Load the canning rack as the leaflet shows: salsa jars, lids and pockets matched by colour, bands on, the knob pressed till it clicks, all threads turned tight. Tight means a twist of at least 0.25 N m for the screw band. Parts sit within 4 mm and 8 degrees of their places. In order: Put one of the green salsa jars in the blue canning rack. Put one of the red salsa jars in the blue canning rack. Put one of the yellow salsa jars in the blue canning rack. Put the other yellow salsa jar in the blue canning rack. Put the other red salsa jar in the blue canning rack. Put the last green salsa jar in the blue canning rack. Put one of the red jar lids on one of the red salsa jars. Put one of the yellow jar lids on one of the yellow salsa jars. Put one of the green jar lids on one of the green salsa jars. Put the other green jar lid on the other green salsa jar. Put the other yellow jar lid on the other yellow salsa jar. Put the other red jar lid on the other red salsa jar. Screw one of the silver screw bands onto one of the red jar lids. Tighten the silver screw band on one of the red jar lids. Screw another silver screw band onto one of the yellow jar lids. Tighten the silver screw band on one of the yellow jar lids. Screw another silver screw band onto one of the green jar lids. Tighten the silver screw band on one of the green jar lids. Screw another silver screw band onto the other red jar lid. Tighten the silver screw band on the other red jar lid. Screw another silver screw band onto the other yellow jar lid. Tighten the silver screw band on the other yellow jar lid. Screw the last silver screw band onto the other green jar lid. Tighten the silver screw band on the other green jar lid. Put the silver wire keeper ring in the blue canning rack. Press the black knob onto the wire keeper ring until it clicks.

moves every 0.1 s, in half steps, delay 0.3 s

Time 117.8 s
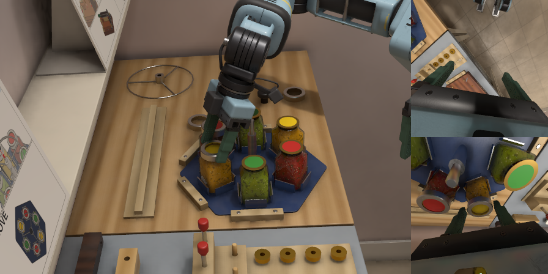C534 R490678493467593482547500412062e538626572 L573639419500600500567500426110e634599375

R500500500500450500500
hold
hold
R502500499500500500500
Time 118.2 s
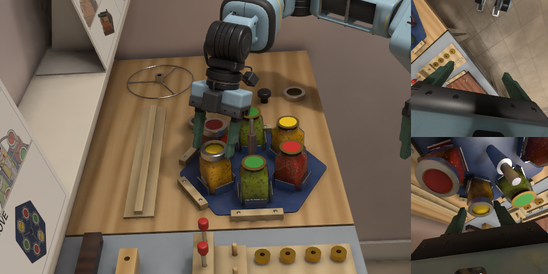C534 R490678493482593467588500453062e541630576 L573639419500600500567500426110e634599375

R500500500500500500486
hold
hold
hold
